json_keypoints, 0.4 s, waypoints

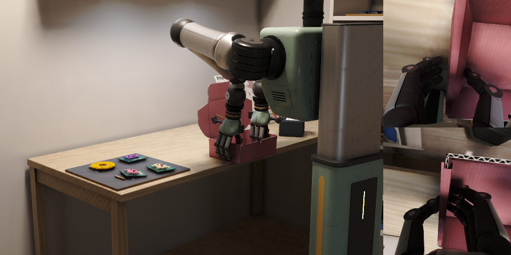R 522 -210 31, 9 -8 -99, -38 92 -10, 4, tips 0 -14 142, 23 11 143, 0 7 146, -23 3 147. L 455 13 32, 14 3 -99, 21 -98 0, 43, tips 0 43 145, 23 -18 147, 0 -18 147, -23 -15 147. Base. Camera -1130 1235 563, 81 -54 -21, -55 -83 -1
{"right": {"points": [512.0, -201.3, 150.6, 527.0, -221.4, 32.6, 517.9, -199.6, 30.1], "thumb": [0.0, -14.2, 142.2], "index": [23.0, 11.4, 142.6], "middle": [0.0, 7.3, 146.2], "ring": [-23.0, 3.2, 147.2]}, "left": {"points": [438.6, 8.9, 150.9, 462.0, -18.0, 32.0, 448.5, 43.9, 32.3], "thumb": [0.0, 43.2, 145.2], "index": [23.0, -18.0, 146.6], "middle": [0.0, -17.9, 146.7], "ring": [-23.0, -15.4, 147.0]}, "base": [0.0, 0.0, 0.000]}

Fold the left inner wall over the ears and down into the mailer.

{"right": {"points": [511.5, -200.8, 145.8, 525.3, -219.7, 27.7, 517.5, -201.4, 25.5], "thumb": [0.0, 11.8, 127.3], "index": [23.0, -2.5, 135.8], "middle": [0.0, -4.7, 141.2], "ring": [-23.0, -10.9, 140.2]}, "left": {"points": [439.2, 7.0, 150.1, 461.7, -16.2, 31.2, 449.8, 38.7, 31.5], "thumb": [0.0, 43.2, 144.2], "index": [23.0, -10.2, 146.7], "middle": [0.0, -10.1, 146.7], "ring": [-23.0, -6.0, 147.0]}, "base": [0.1, 0.0, 0.000]}
